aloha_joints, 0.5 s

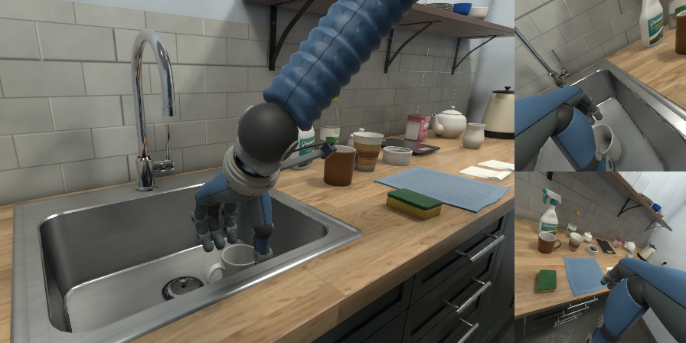R joints 144 0 42 116 84 40 -69, 600 18 354, 0 0 -100, 100 0 0, 154, tips 26 -17 196, 37 167 199, 7 168 200, -22 168 194. L joints 110 -7 -39 121 -23 43 71, 547 577 106, 8 -7 -99, -71 -70 -1, 100, tips 27 -12 198, 37 -138 200, 6 -138 199, -22 -137 194. Torso joints 329. Camera -15 464 458, 94 14 -30, 16 -99 2
[1.912, -0.117, -0.681, 2.120, -0.398, 0.756, 1.238, 0.65, 0.027, -0.012, 0.198, 0.037, -0.138, 0.200, 0.006, -0.138, 0.199, -0.022, -0.137, 0.194, 2.507, 0.007, 0.728, 2.030, 1.471, 0.698, -1.201, 1.00, 0.026, -0.017, 0.196, 0.037, 0.167, 0.199, 0.007, 0.168, 0.200, -0.022, 0.168, 0.194, 0.329]

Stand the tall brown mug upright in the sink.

[2.164, -0.177, -0.643, 2.098, -0.651, 0.552, 1.291, 0.66, 0.027, -0.011, 0.198, 0.037, -0.138, 0.200, 0.007, -0.138, 0.199, -0.022, -0.139, 0.194, 2.506, 0.006, 0.728, 2.029, 1.470, 0.698, -1.200, 1.00, 0.026, -0.017, 0.196, 0.037, 0.167, 0.199, 0.007, 0.168, 0.200, -0.022, 0.168, 0.194, 0.329]
